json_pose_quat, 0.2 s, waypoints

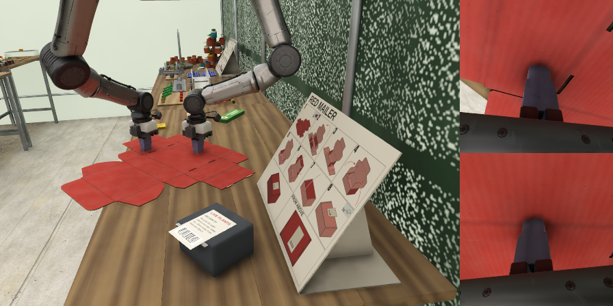R 146 -94 815, 1 0 -100, -100 -8 -1, 0. L 326 -2 815, 0 0 -100, -100 -8 0, 0. Base. Camera -653 741 1277, 57 -72 -39, -80 -60 -4
{"right": {"position": [0.146, -0.094, 0.815], "rotation": [0.003, -0.735, 0.678, -0.003], "gripper": 0.000}, "left": {"position": [0.326, -0.002, 0.815], "rotation": [0.001, -0.734, 0.679, 0.000], "gripper": 0.000}, "base": [0.000, 0.000, 0.000]}

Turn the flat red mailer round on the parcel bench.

{"right": {"position": [0.133, -0.077, 0.812], "rotation": [0.003, -0.680, 0.733, 0.003]}, "left": {"position": [0.325, -0.017, 0.811], "rotation": [0.001, -0.682, 0.731, 0.000], "gripper": 0.001}, "base": [0.000, 0.000, -0.001]}
